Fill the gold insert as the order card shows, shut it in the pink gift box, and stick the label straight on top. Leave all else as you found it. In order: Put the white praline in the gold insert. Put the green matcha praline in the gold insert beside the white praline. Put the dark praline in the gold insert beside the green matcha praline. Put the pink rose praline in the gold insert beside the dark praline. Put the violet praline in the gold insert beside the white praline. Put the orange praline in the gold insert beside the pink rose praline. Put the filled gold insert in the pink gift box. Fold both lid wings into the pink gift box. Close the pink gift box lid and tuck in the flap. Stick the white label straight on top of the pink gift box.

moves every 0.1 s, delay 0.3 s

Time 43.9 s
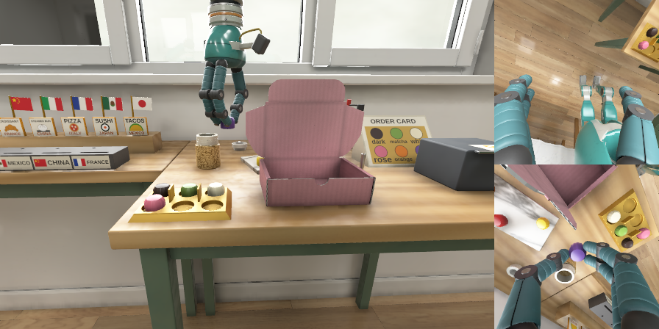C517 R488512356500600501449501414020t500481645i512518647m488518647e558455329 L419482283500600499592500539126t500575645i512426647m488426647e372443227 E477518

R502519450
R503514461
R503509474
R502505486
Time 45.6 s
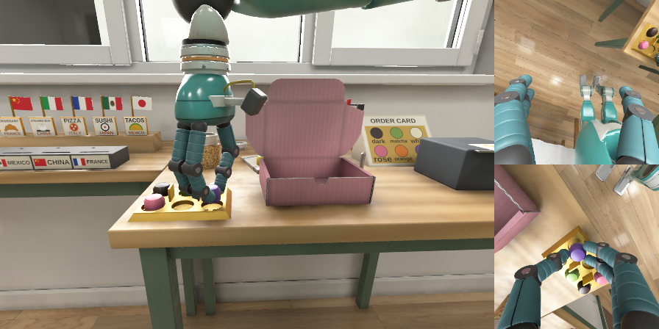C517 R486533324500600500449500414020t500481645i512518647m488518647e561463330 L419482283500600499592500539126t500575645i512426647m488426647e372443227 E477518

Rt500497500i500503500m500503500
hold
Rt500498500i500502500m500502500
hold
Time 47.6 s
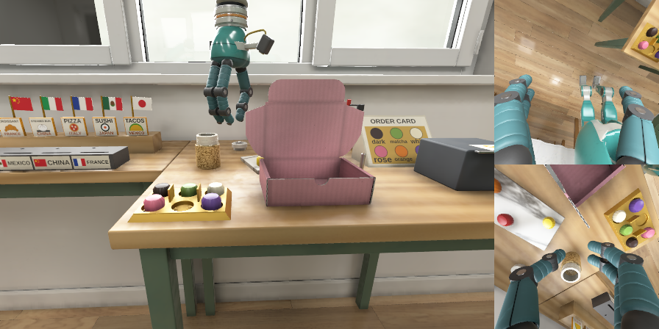C517 R492510365500600500449500414033t500474645i512525647m488524647e558455329 L419482283500600499592500539126t500575645i512426647m488426647e372443227 E477518

R550515518
R551515516
R551514513
R549514511
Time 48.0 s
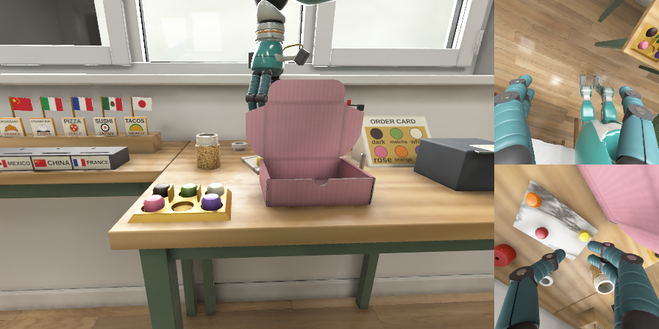C517 R511515377500600500449500414033t500474645i512525647m488524647e567457329 L419482283500600499592500539126t500575645i512426647m488426647e372443227 E477518

R538511508e519500494
R526507506
R512503503
R505502501
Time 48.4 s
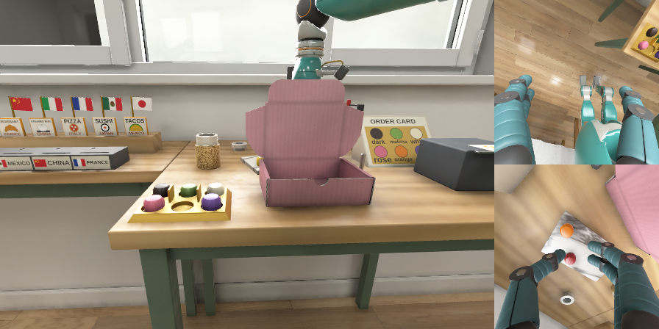C517 R532521383500600500449500414033t500474645i512525647m488524647e580460326 L419482283500600499592500539126t500575645i512426647m488426647e372443227 E477518

hold
hold
hold
R500506499
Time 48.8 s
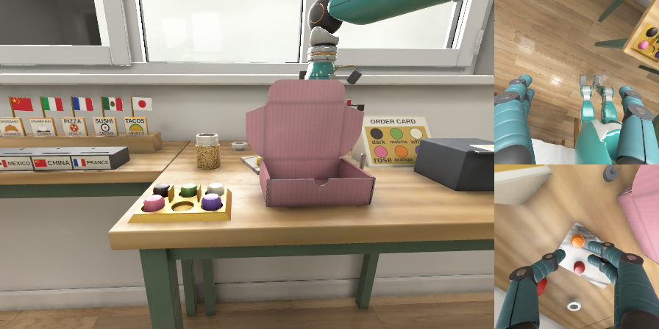C517 R537522384500600500449500414033t500474645i512525647m488524647e583460325 L419482283500600499592500539126t500575645i512426647m488426647e372443227 E477518

R500513499
R501521500
R501525500t500504500i500495500m500496500
R501522500t500505500m500495500
R500515500t500505500i500495500m500495500
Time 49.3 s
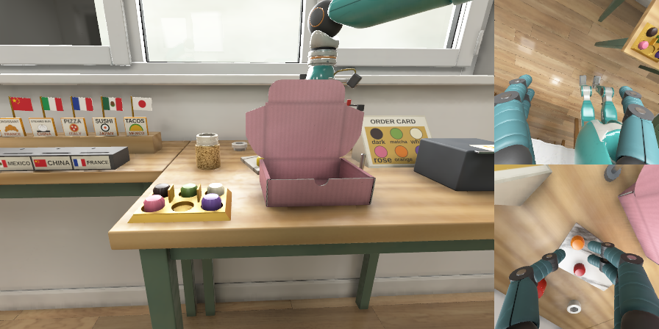C517 R537525384500600500449500414033t500474645i512525647m488524647e583461325 L419482283500600499592500539126t500575645i512426647m488426647e372443227 E477518

R500507500t500505500i500495500m500495500
R500503500t500505500i500495500m500495500
Rt500503499i500498499m500498499
Ri500498499m500498499
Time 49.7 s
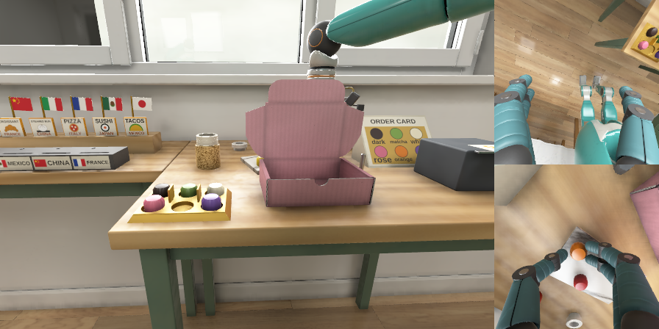C517 R538533384500600500449500414025t500479645i512520647m488520647e583464325 L419482283500600499592500539126t500575645i512426647m488426647e372443227 E477518

R500499500
R500491500t500505499i500496499m500496499
R497480500500499500500
R485470497500495500500
R472465494500491500500
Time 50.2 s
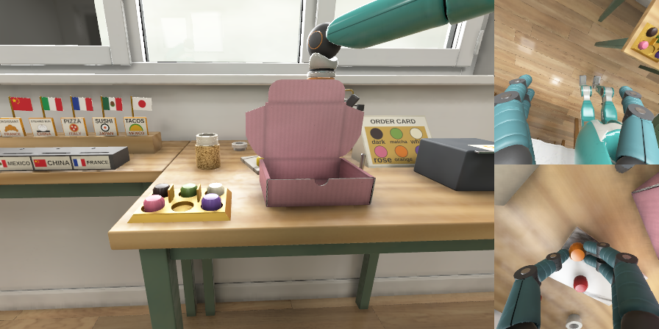C517 R538534384500600500449500414021t500480645i512518647m488519646e583465325 L419482283500600499592500539126t500575645i512426647m488426647e372443227 E477518

R461469492500489500500e479485506
R455476491500489500500
R452481489500488500500
R451485487500488500500
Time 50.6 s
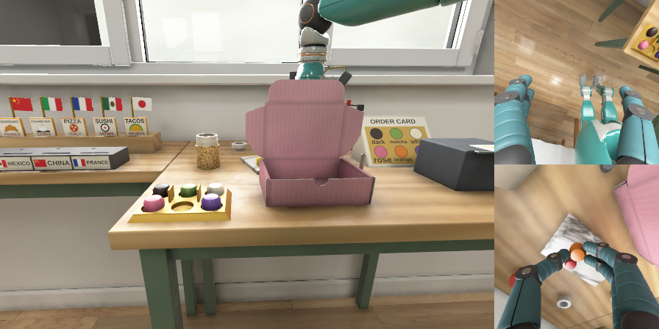C517 R530521382500600500457500410020t500481646i512518647m488518646e581461326 L419482283500600499592500539126t500575645i512426647m488426647e372443227 E477518

R451488486500488500500
R451490483499488500500
R453494478499487500500e472497502
R456497473500487501500e478496501
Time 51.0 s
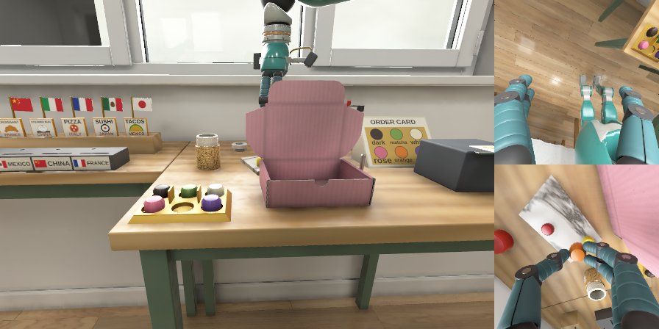C517 R509513377500600501473501404020t500481646i512518647m488518646e569458328 L419483283500600499592500539126t500575645i512426647m488426647e372443227 E477518

R463502466500487501500e487497500
R469506460500487500500
R476510455500486500500
R480512453500487501500
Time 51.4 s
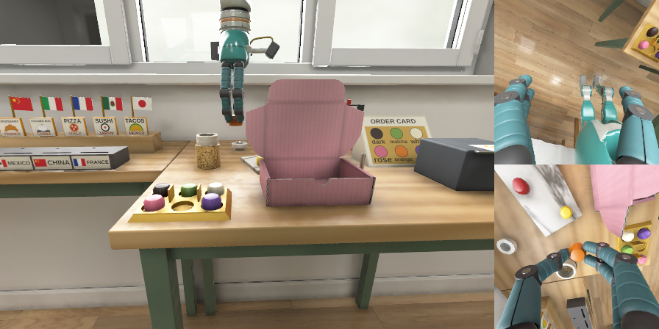C517 R490511367500600500492500400020t500481646i512518647m488518646e557456330 L419482283500600499592500539126t500575645i512426647m488426647e372443227 E477518

R485514452500487500500m500496499
R487516452499488500500
R489516452499488500500
R490515455499488500500e493503500
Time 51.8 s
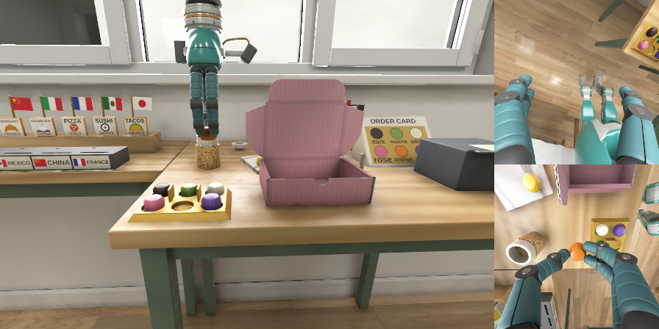C517 R480515347500600501512501401020t500481646i512518647m488518646e554457330 L419482283500600499592500539126t500575645i512426647m488426647e372443227 E477518

R493512465500491500500
R496508477500494500500
R498505488499497500500
R499502495
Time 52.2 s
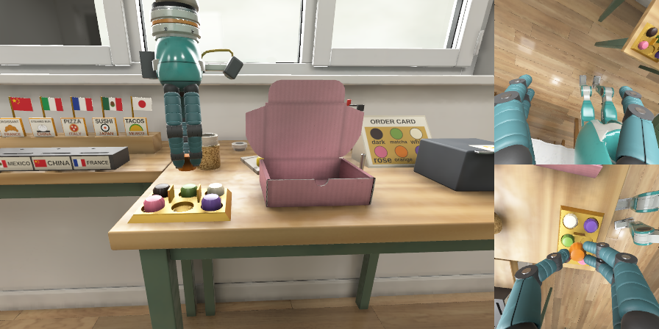C517 R476522327500600500530500404020t500481646i512518647m488518646e552460330 L419482283500600499592500540126t500575645i512426647m488426647e372444227 E477518

hold
hold
hold
R498506501
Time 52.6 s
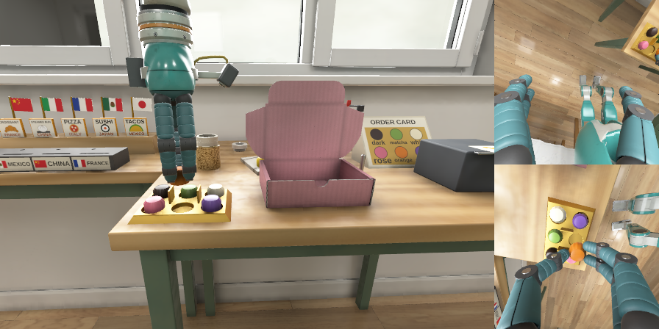C517 R476524322500600500533500406020t500481646i512518647m488518646e551461330 L419483283500600499592500539126t500575645i512426647m488426647e372444227 E477518

R497514500
R498519499
R500521500
R500520500
R500516500t500504499i500498500m500497500
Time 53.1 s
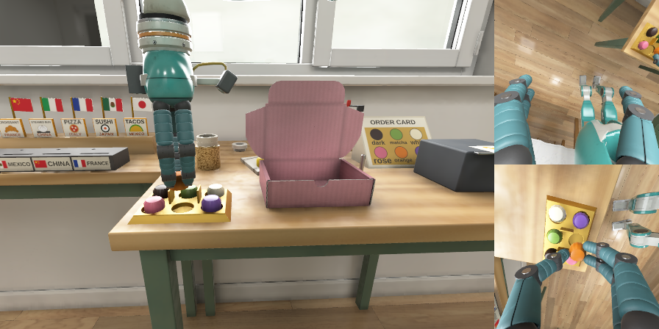C517 R475527322500600500533500406020t500481646i512518647m488518646e550462330 L419483283500600499592500539126t500575645i512426647m488426647e372443227 E477518

R500509500t500501500i500499500m500499500
R501503499t500499500i500501500m500501500
Rt500498500i500502500m500503500
R500501499t500497500i500504500m500504500
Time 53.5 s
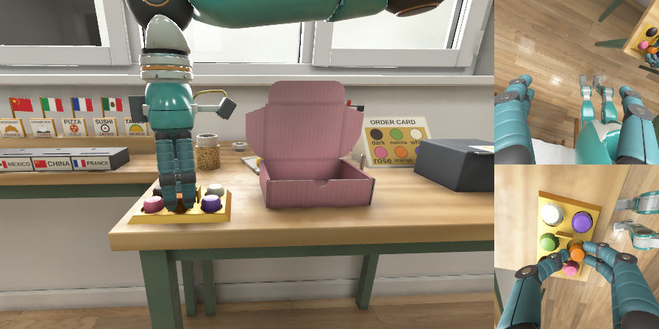C517 R475535322500600500533500406020t500481646i512518647m488518646e549467330 L419483283500600499592500539126t500575645i512426647m488426647e372443227 E477518

hold
Rm500501500
Rt500498500
Rt500501500i500498500m500498500
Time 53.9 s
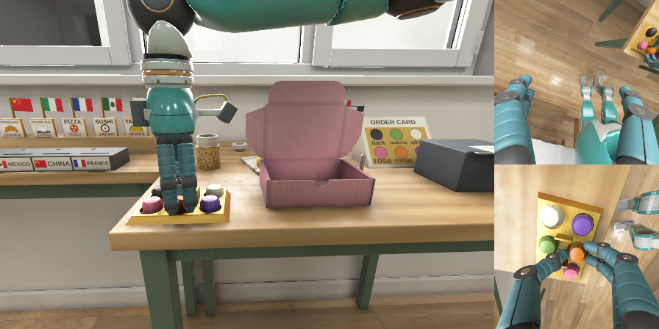C517 R475536322500600500533500406024t500479646i512520647m488520647e550467330 L419483283500600499592500539126t500575645i512426647m488426647e372443227 E477518

R500499501t500501500
R500499502
R500499503
hold
R501500502
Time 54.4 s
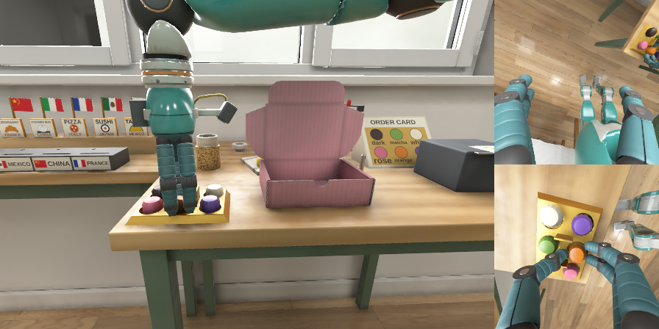C517 R475535322500600500533500406025t500478646i512520647m488520647e549467330 L419483283500600499592500539126t500575645i512426647m488426647e372443227 E477518

R501500502
hold
R499500499t500498500i500502500m500502500
R499500497t500497500
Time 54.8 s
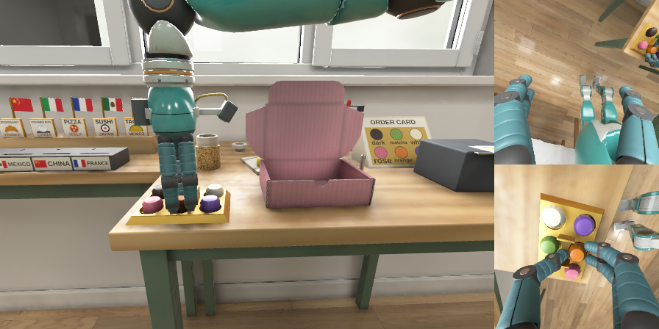C517 R475535323500600500533500406024t500479646i512520647m488520647e550467330 L419483283500600499592500539126t500575645i512426647m488426647e372443227 E477518

R499499497t500498500
hold
R500500499
hold
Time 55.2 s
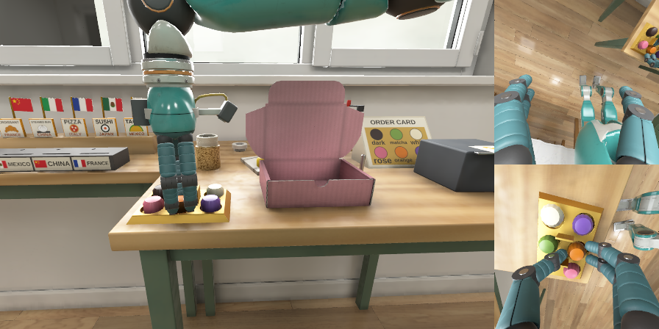C517 R475535322500600500533500406027t500477646i512521647m488521647e550467330 L419483283500600499592500539126t500575645i512426647m488426647e372443227 E477518

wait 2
R500494500 Lt500492500i500508500m500508500
R500486500 Lt500488500i500512500m500512500
R500478500 Lt500489500i500511500m500511500
R499474500t500504500i500497500m500496500e500484500 Lt500491499i500511499m500511499
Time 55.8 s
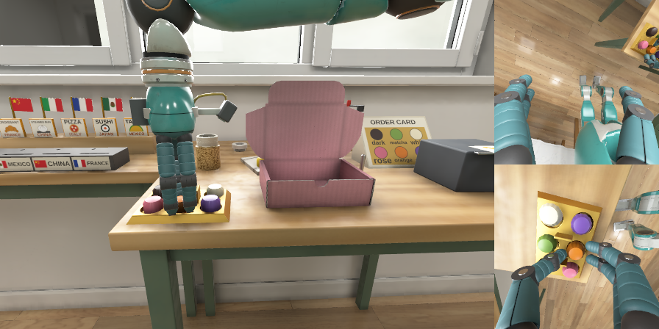C517 R475535322500600500533500406028t500476646i512521647m488522647e549467330 L419483283500600499592500539126t500575645i512426647m488426647e372443227 E477518

R499477500t500504499i500497499m500498499e499484499 Lt500493500i500511500m500511500
R500484500t500504500i500497500m500497500 Lt500494500i500511500m500511500
R500490500t500503499i500498499 Lt500494500i500512500m500512500
Rt500504499i500497499m500497499 Lt500493500i500512500m500512500
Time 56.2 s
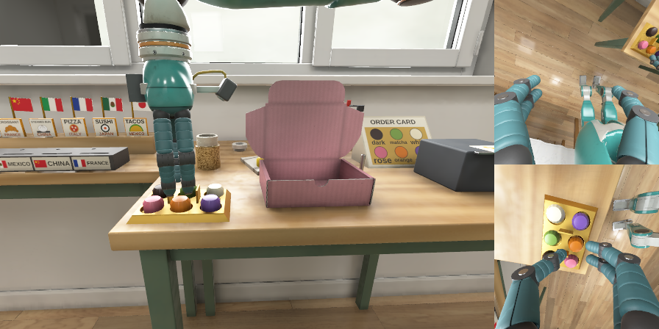C517 R475526322500600500533500406027t500477646i512521647m488521647e550462330 L419482283500600499592500539105t500562646i512440647m488440647e372443227 E477518

Rt500501500i500499500m500499500 Lt500493500i500512500m500512500
Rt500499501i500500501 Lt500492500i500512500m500512500
Lt500491500i500505500m500505500
Lt500491500i500505500m500505500 B499501496
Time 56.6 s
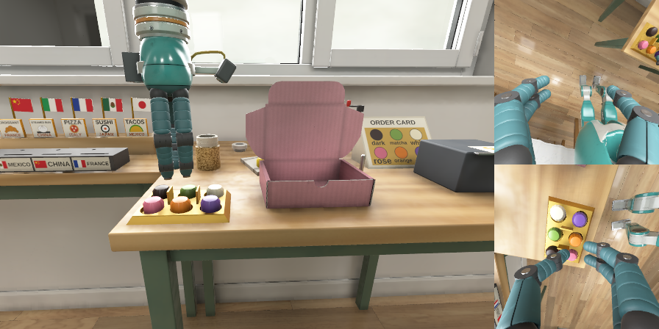C517 R475523322500600500533500406019t500482645i512518646m488518646e550460330 L419483283500600499592500539083t500554646i512454647m488454647e372444227 E477518

Lt500491500i500504500m500504500 B497503486
Lt500490500 B495505471
R500500500 Lt500494499i500506499m500506499 B493508457
Lt500498500i500501500m500501500 B490510445
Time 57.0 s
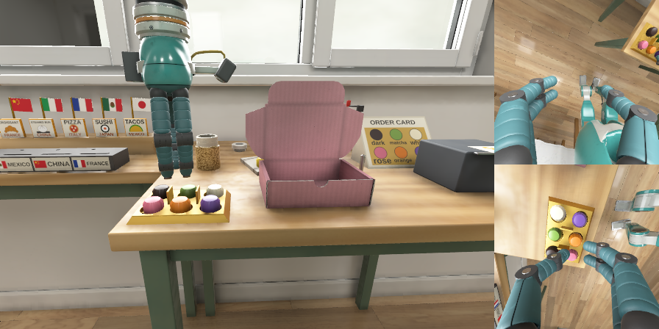C517 R475523322500600500533500406020t500481646i512518647m488518646e550460330 L419483283500600499592500539064t500544646i512463647m488463647e372444227 E477518

Lt500494499i500505499m500505499 B488512435
Lt500498500i500499500m500499500 B488513429
B488513426
B488513427
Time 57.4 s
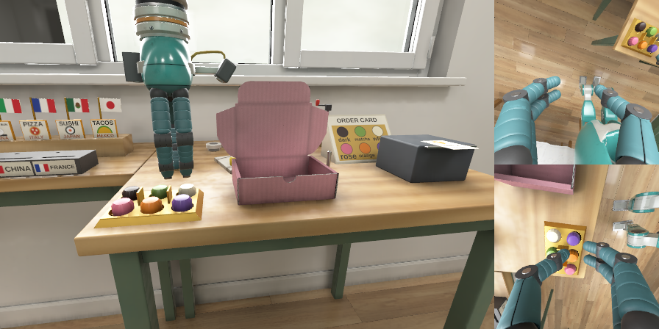C518 R475523322500600500533500406020t500481646i512518647m488518646e550460330 L419483283500600499592500539050t500536645i512468646m488468646e372444227 E477518

B489512433
B490511442
B492509453
B494506466
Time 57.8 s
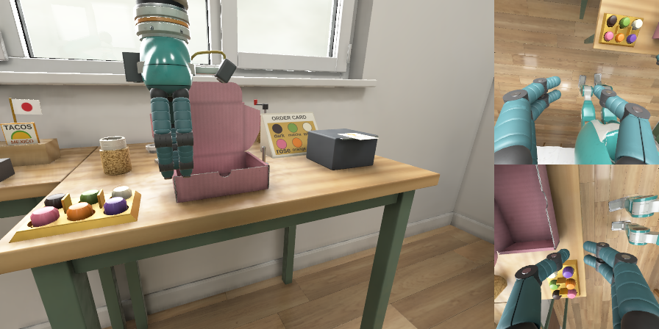C517 R475523322500600500533500406020t500481646i512518647m488518646e550460330 L419483283500600499592500539048t500533645i512468646m488468646e373444227 E477518

B496503480
hold
hold
hold
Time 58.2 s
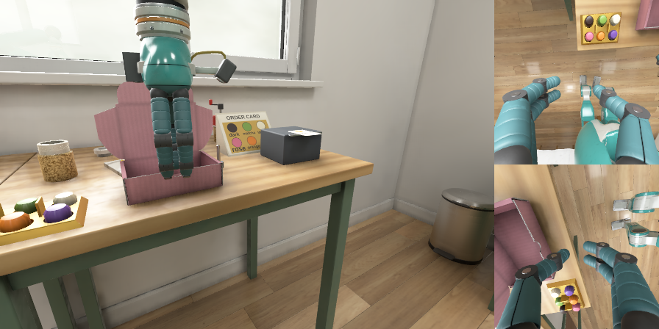C517 R475523322500600500533500406020t500481646i512518647m488518646e550460330 L419483283500600499592500539049t500534645i512468646m488468646e373444227 E477518

hold
hold
E501500
E517499
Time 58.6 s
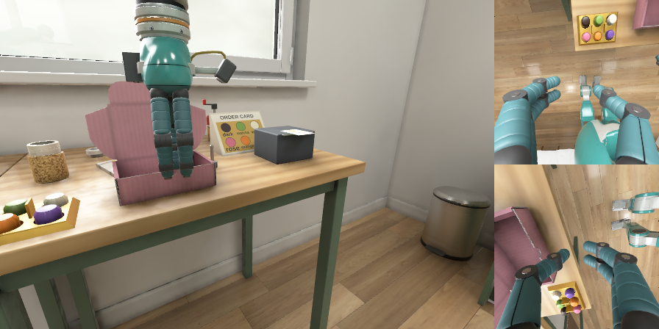C517 R475523322500600500533500406020t500481646i512518647m488518646e550460330 L419483283500600499592500539049t500534645i512468646m488468646e372444227 E477518

E545498
E577497
E598497
E600497
E581497
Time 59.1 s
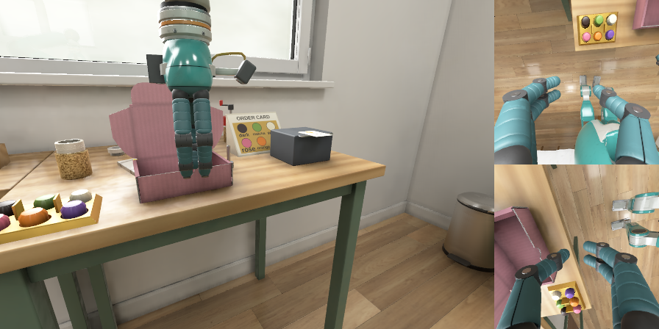C517 R485523324500600500523500403020t500481646i512518647m488518646e560460324 L425483291500600499595500530049t500534645i512468646m488468646e373444240 E483517

hold
hold
hold
hold
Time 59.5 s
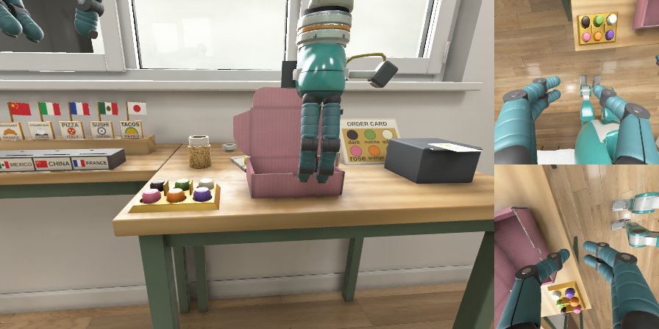C516 R523523323500600500484500401020t500481646i512518647m488518646e593460294 L455483315500600499600500491049t500534645i512468646m488468646e388444287 E505517

hold
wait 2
R506496506500499501500 L504507504503500500500
R513492513500498502500 L508515510506501500500
R522486521500497504500 L513525516509501501500
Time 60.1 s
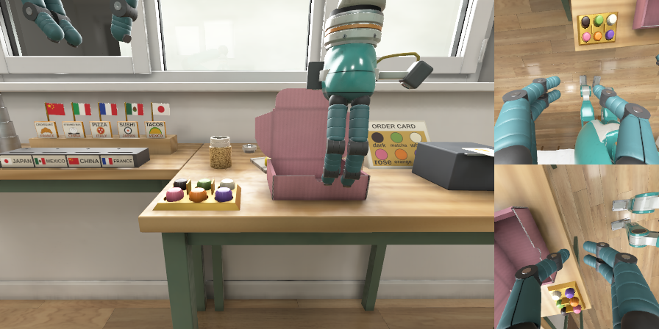C516 R528523321500600500480500402020t500481646i512518647m488518646e596461289 L459483317500600499599500487049t500534645i512468646m488468646e391444292 E508516

R528482527501496505500 L516533521512501501500
R531479531501495506500 L518537523514501501500
R532478532501495506500 L519538523515501501500
R531477533501495506500 L519538524515501500500
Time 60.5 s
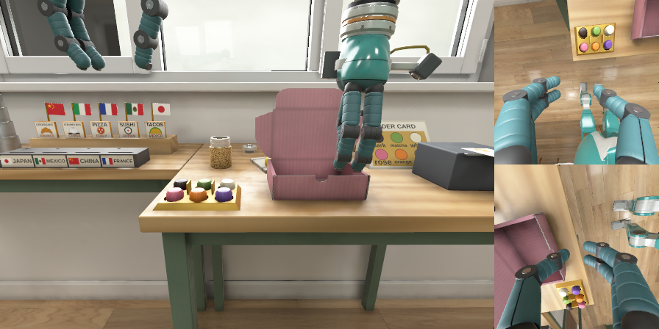C516 R534519328496600500483499401020t500481646i512518647m488518646e599460288 L463491322499600509599502486049t500534645i512468646m488468646e392446294 E508516

R530478533501495505500e499493499 L519538524515501500500e513517514
R527479534501495505500e493492504 L518537523514501501500e515517512
R524480536501495505500 L517534521514501501500
R518486538501496505500 L513527517511501500500
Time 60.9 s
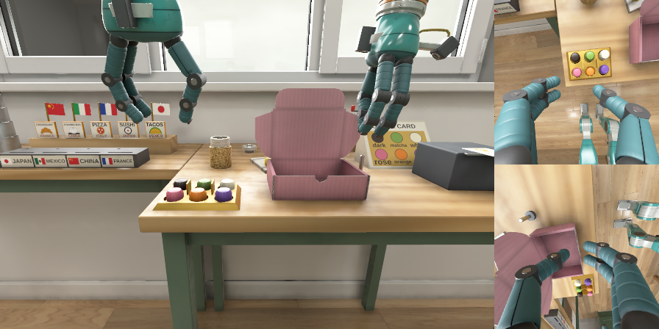C516 R547509342487599500491499400020t500481646i512518647m488518646e603459285 L471508333498595530599506485049t500534645i512468646m488468646e398454300 E508516

R512490539502496505500 L509518512507501500500
R508495532502497504500 L504509506504500500500
R504500523501498502500 L501503502
R502501513501499501500 L500500500
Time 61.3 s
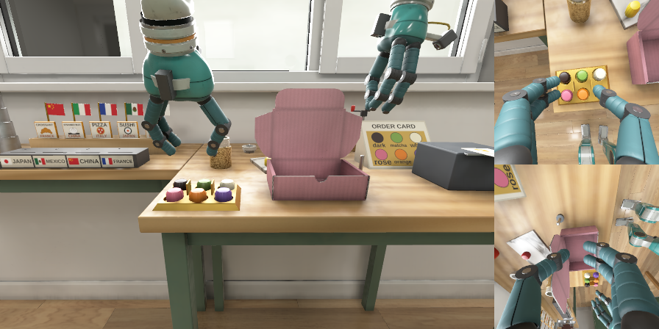C516 R556502358479598499498499400020t500481646i512518647m488518646e597457288 L478521341498589546598510485049t500534645i512468646m488468646e404461305 E508516

R500501506
hold
R500501501500500500500
hold
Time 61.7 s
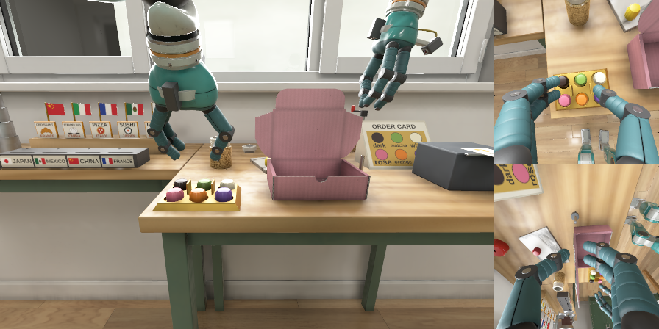C516 R557501367476597500501500400020t500481646i512518647m488518646e584457294 L479522342498587549598510486049t500534645i512468646m488468646e405463306 E508516

R500500500
hold
L502507501500501500500
L504516502
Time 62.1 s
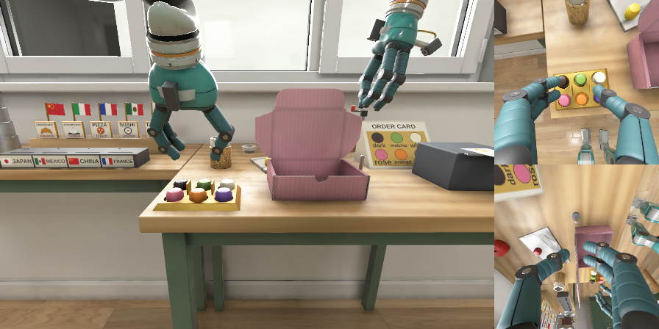C516 R557501367476597500501500400020t500481646i512518647m488518646e584457294 L479522342498587548598510486049t500534645i512468646m488468646e405463306 E508516

L504522502
L503523501
L501522500
L501518500
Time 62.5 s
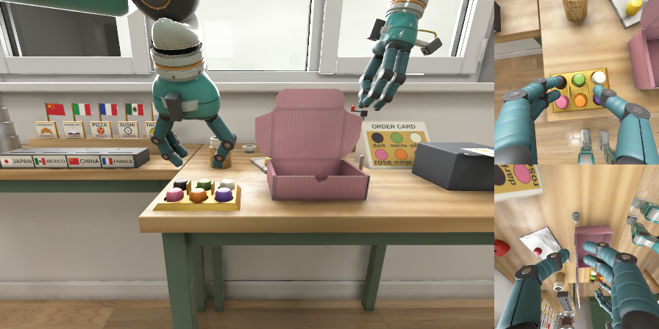C516 R557501367476597500501500400020t500481646i512518647m488518646e584457294 L480527343498587548598510485049t500534645i512468646m488468646e406465306 E508516

L500512500
L500505500
hold
Lt500498500i500502500m500502500
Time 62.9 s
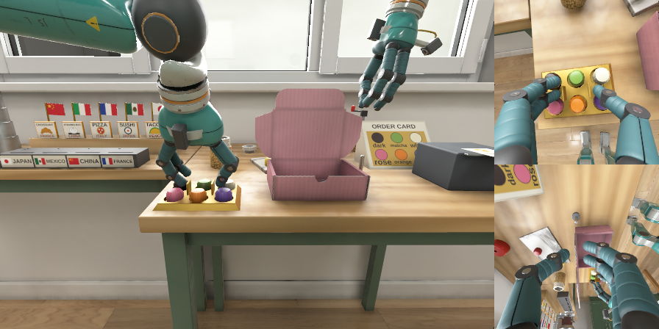C516 R557501367476597500501500400020t500481646i512518647m488518646e584457294 L481535343498587548598510485049t500534645i512468646m488468646e407470307 E508516

Lt500495500i500504500m500504500
Li500504500m500504500
Lt500495500i500504500m500504500
Lt500496500i500504500m500499500
Lt500499500i500500501m500501500
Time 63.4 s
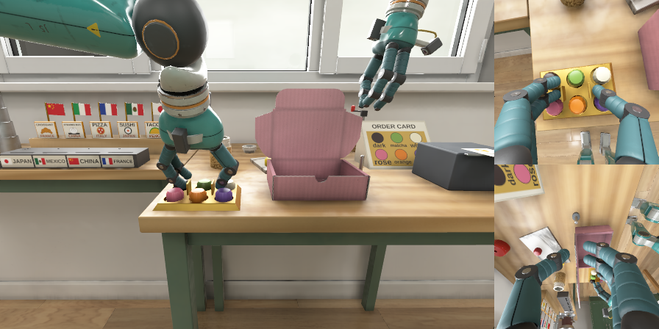C516 R557501367476597500501500400020t500481646i512518647m488518646e584457294 L481536343499587548598510485046t500532645i512469646m488469646e407471307 E508516

Lt500496499i500501500m500504500
Lt500494498i500504499m500508499
Lt500492498
Lt500491498i500506499m500509498
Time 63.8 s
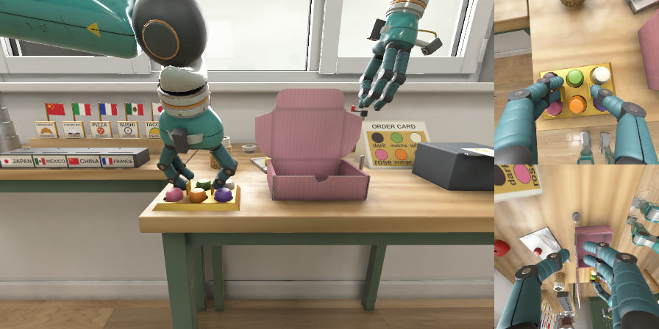C516 R557501367476597500501500400020t500481646i512518647m488518646e584457294 L481536343499587548598510485040t500528646i512473647m488470647e407471307 E508516

hold
Lm500510498
Lt500492498i500501500m500511498
L500499500i500501499
L500492500
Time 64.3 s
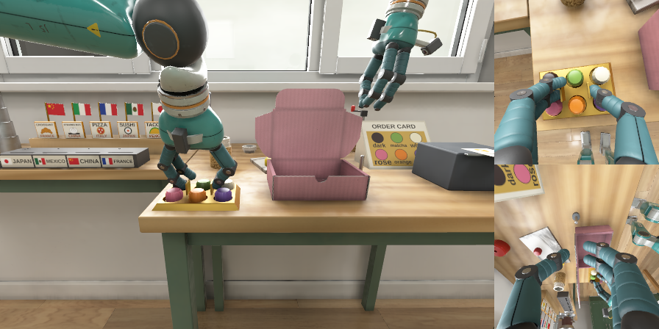C516 R557501367476597500501500400020t500481646i512518647m488518646e584457294 L480536343498587548598510485035t500527645i512478646m488470647e407471307 E508516

L500483500
L501474500
L502469500e500481500
L512474501e509484504
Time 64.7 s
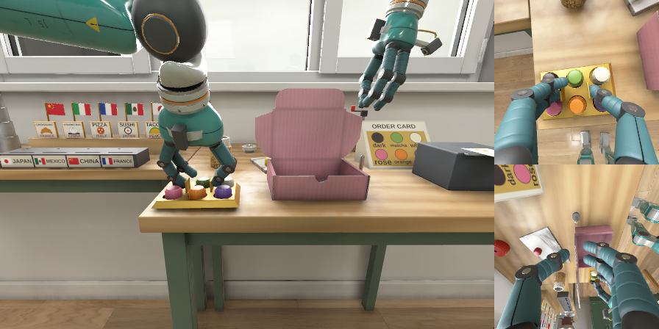C516 R557501367476597500501500400020t500481646i512518647m488518646e584457294 L480534343498587548598510485034t500526645i512480645m488470647e407471307 E508516

L525482502
L536489502
L539493502
L541495501
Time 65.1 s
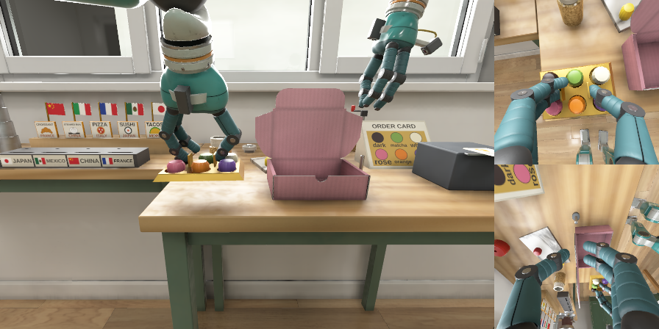C516 R557501367476597500501500400020t500481646i512518647m488518646e584457294 L484523343499587549598510485034t500526645i512480645m488470647e409464308 E508516

L540496500
L541498500
L541498500
L541500501
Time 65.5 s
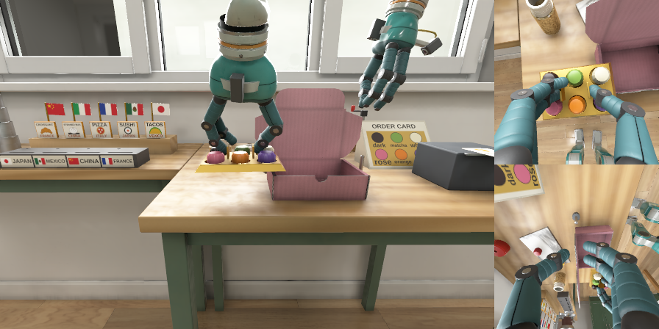C516 R557501367476597500501500400020t500481646i512518647m488518646e584457294 L501520343498588548598511485034t500526645i512480645m488470647e424464313 E508516

L539500504
L536501512
L532501520500499499500
L524501522
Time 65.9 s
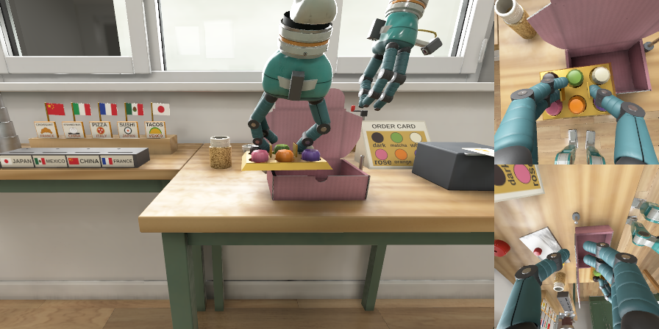C516 R557501367476597500501500400020t500481646i512518647m488518646e584457294 L518519344498587548598511485034t500526645i512480645m488470647e442465315 E508516

L515501519
L507500512
L503500505
L501500502
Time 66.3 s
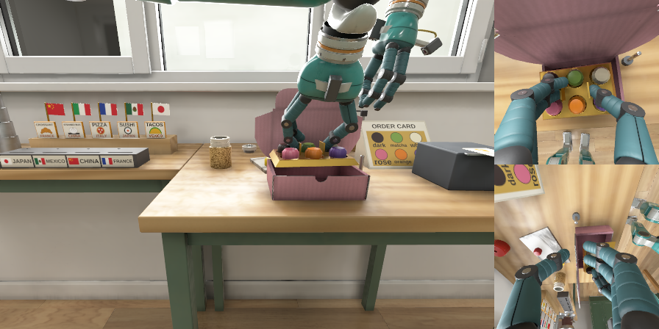C516 R557501367476597500501500400020t500481646i512518647m488518646e584457294 L530520352498588548598510486034t500526645i512480645m488470647e456466313 E508516

hold
hold
L500506500500501500500
L501514500
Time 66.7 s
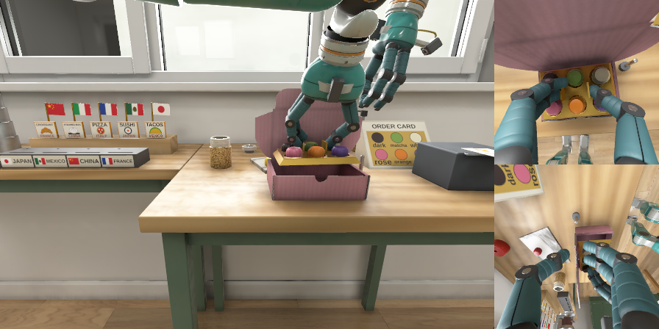C516 R557501367476597500501500400020t500481646i512518647m488518646e584457294 L532520354498588548598510486034t500526645i512480645m488470647e459466313 E508516

L501520500
L500522500
L500521499
L500520499
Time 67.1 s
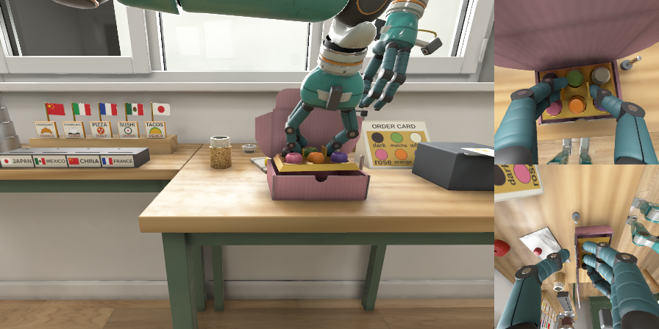C516 R557501367476597500501500400020t500481646i512518647m488518646e584457294 L532524354499588548598510485034t500526645i512480645m488470647e459468313 E508516

L501516500
L500511500t500495499m500509498
L500505500t500498499m500503499
Lt500501500i500499500m500499500
